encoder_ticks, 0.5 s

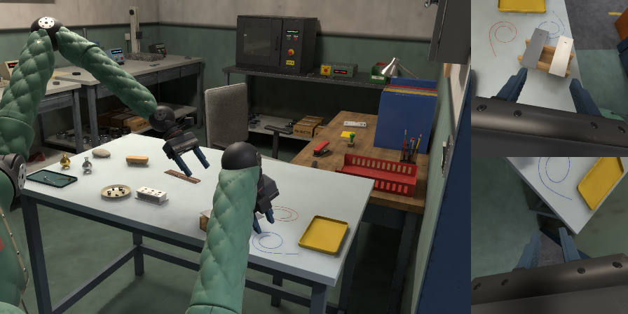R joints 77 32 -55 109 -108 98 -47, 786 -41 159, 35 25 -90, 83 36 42, 32. L joints -6 132 -1 130 -20 14 -52, 647 323 164, 52 -53 -67, -75 -66 -6, 72. Torso joints 497. Camera 552 -936 676, 16 92 -35, 99 -16 3
2922,2408,1417,3283,817,3162,1515,32,1974,3549,2039,3526,1822,2205,1454,72,497

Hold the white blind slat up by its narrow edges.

2965,2335,1348,3152,848,3192,1265,32,1882,3563,2110,3500,1823,2204,1453,72,497
